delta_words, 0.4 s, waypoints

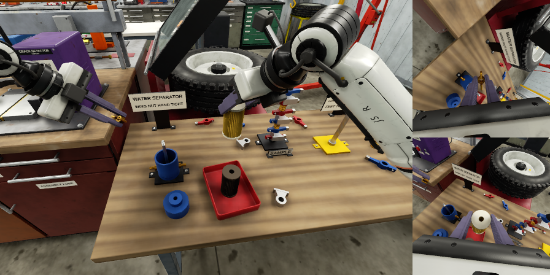R 70 255 413, -30 74 60, 89 0 45, 53. L -253 314 438, 45 80 41, 27 -55 79, 20. Base. Head 15 41. Camera 527, 0 66 75, 100 0 0

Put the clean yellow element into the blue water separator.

R left 150 up 7 near 2 ccw 16 close 6 L right 0 tipaway 0 close 20 B500500500 E499500
